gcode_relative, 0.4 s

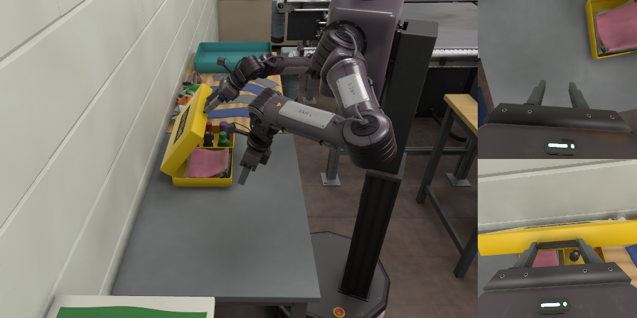R 532 73 247, 69 28 -67, 38 -93 0, 80. L 274 344 191, 31 4 -95, 13 -99 0, 47. Base. Camera -89 1172 905, 34 -74 -59, -91 -41 -2

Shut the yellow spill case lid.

T1 G91 G1 X-21.1 Y-8.2 Z-17.4 A1.0 B-2.3 C0.2 S74.9
